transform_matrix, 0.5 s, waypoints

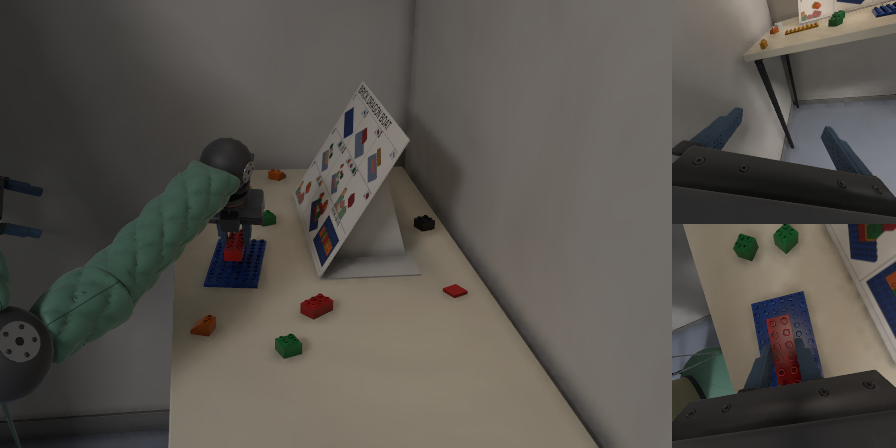R 637 -172 832, 21 44 -87, 90 -44 0, 31. L 328 241 771, 93 0 -37, -17 -88 -44, 110. Base. Camera 189 -1499 1471, 41 82 -40, 90 -43 3
right matrix: 0.382 0.899 0.214 0.637 0.785 -0.437 0.439 -0.172 0.488 0.000 -0.873 0.832; gripper: 0.031
left matrix: 0.327 -0.175 0.929 0.328 -0.469 -0.883 -0.001 0.241 0.820 -0.436 -0.370 0.771; gripper: 0.110
base: 0.000 0.000 0.000

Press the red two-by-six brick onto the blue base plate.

right matrix: 0.380 0.901 0.211 0.637 0.788 -0.435 0.436 -0.173 0.485 0.001 -0.875 0.823; gripper: 0.000
left matrix: 0.326 -0.174 0.929 0.328 -0.468 -0.884 -0.002 0.241 0.822 -0.434 -0.369 0.771
